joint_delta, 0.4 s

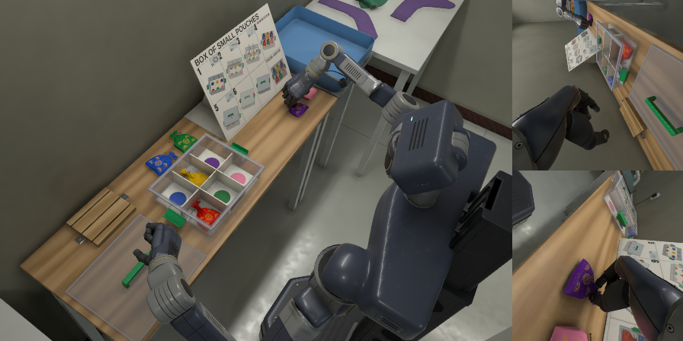R joints 66 76 -70 57 107 -86 -104, 540 -425 16, 34 -3 -94, 8 100 0, 0, tips 15 35 125, 16 53 126, 6 44 70, -10 41 62, -21 40 56. L joints 71 60 -33 100 91 -89 -91, 495 358 192, 81 8 -58, -10 100 0, 24, tips 15 -20 124, 15 -74 126, 6 -43 74, -10 -40 66, -21 -39 60. Torso joints 420. Base. Camera 97 636 1086, 28 -54 -79, -83 -55 9

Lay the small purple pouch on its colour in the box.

R501515512506505486515500t501505499i501494498m500500500r500500500l500500500 L500500500500500500500499t500500500i500500500m500500500r500500500l500500500 B500500500
